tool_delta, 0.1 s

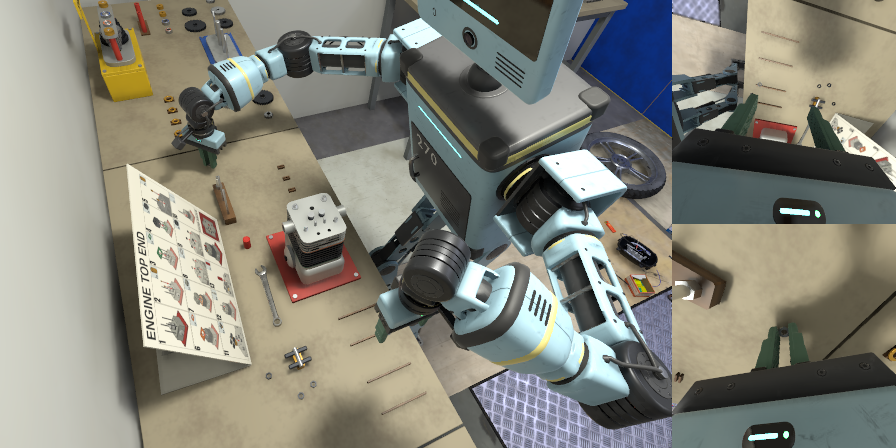R -307 894 860, 0 100 -1, -93 0 37, 14. L 166 643 260, 0 100 0, -91 0 -41, 70. Base. Camera 920, 7 81 59, 100 -8 0

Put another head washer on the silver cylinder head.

R505489454500500500486 L500500500 B500500500
